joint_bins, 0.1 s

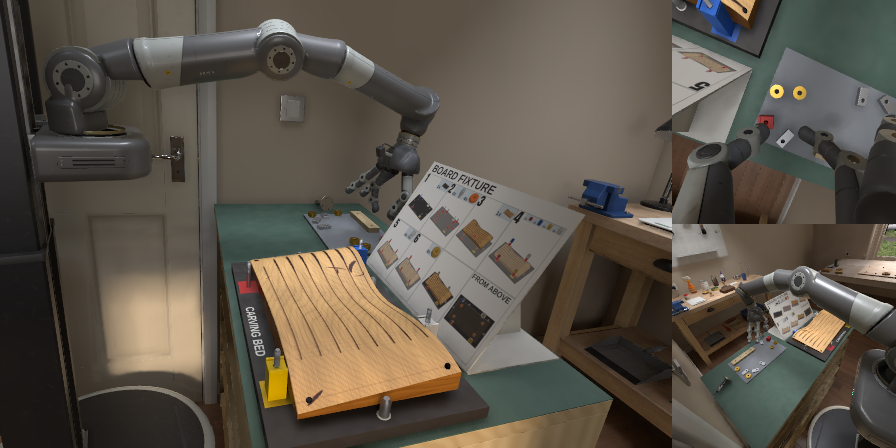R joints 21 71 26 42 -60 105 -134, 726 -161 117, -27 -1 -96, -14 99 3, 38, tips 0 -32 176, 30 123 158, 0 30 179, -30 124 157. Torso joints 855. Base. Camera 71 -995 407, 49 81 -32, 87 -49 9

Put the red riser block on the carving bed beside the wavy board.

129 133 127 125 128 125 127 64 128 128 128 128 128 128 128 128 128 128 128 128 128 128 128 128
